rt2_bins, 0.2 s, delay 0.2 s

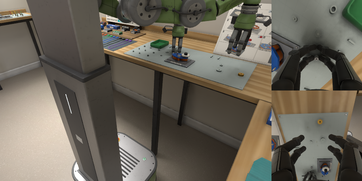R 457 -408 966, 0 0 -100, -100 2 0, 66, tips 18 -41 147, 18 41 147, -18 41 147, -18 -41 147. L 514 -84 868, 0 0 -100, 87 49 0, 0, tips 18 7 145, 18 -7 144, -18 -13 146, -18 13 146. Base. Camera -403 -536 1246, 63 54 -55, 64 -77 -2

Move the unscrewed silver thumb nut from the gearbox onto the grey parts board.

0 128 128 128 128 128 128 120 128 128 128 128 128 128 128 128 128 128 128 128 128 128 128 128 128 128 220 128 136 129 128 120 129 128 120 129 128 136 129 128 128 128
